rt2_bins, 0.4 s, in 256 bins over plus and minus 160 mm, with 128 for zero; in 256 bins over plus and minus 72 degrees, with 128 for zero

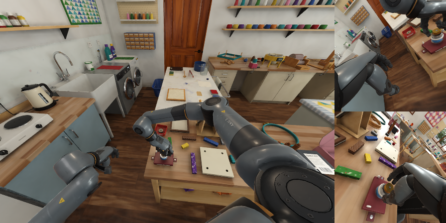R 476 -152 93, -2 2 -100, -63 -77 0, 43, tips 17 17 123, 26 76 125, 6 76 125, -13 40 66. L 475 113 156, -1 -1 -100, -93 36 0, 58, tips 17 -10 124, 27 -84 125, 6 -84 124, -13 -40 66. Base. Camera 130 -32 689, 72 -30 -63, -38 -92 0

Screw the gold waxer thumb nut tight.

0 129 129 128 128 127 219 141 128 128 128 128 128 128 128 128 128 128 128 128 128 128 128 128 128 128 100 128 128 128 128 128 128 128 128 128 128 128 128 128 128 128
